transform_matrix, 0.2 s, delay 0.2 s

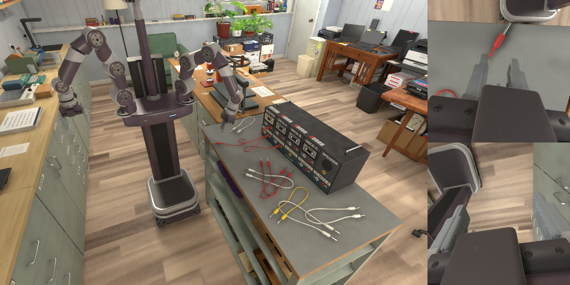R 149 -435 240, 0 0 -100, 0 -100 0, 94. L 325 335 117, -11 -29 -95, -99 16 7, 30. Base. Camera 1335 -154 889, -73 31 -62, 39 92 0
right matrix: 1.000 0.000 -0.001 0.149 0.000 -1.000 0.001 -0.435 -0.001 -0.001 -1.000 0.240; gripper: 0.094
left matrix: -0.128 -0.986 -0.110 0.325 -0.943 0.155 -0.294 0.335 0.307 0.067 -0.949 0.117; gripper: 0.030
base: 0.000 0.000 0.000

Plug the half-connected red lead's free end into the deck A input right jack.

right matrix: 1.000 0.000 -0.001 0.150 0.000 -1.000 0.000 -0.435 -0.001 0.000 -1.000 0.240
left matrix: -0.477 -0.864 -0.164 0.325 -0.821 0.504 -0.268 0.323 0.315 0.007 -0.949 0.077
